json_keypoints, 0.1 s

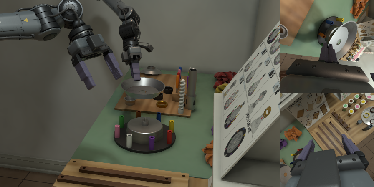R 371 -336 1197, 56 -33 -76, -50 -86 0, 94. L 367 153 1019, 28 -52 -81, 39 -71 59, 5. Camera 635 -1253 1561, -16 91 -39, 98 19 2
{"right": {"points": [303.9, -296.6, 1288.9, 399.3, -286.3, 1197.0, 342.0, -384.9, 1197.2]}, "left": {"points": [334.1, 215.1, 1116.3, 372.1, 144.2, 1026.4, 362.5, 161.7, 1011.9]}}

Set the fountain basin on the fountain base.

{"right": {"points": [303.9, -296.7, 1288.9, 399.2, -286.2, 1197.0, 342.1, -384.8, 1197.0]}, "left": {"points": [368.9, 171.1, 1092.2, 394.2, 94.9, 1002.4, 389.1, 110.1, 990.3]}}
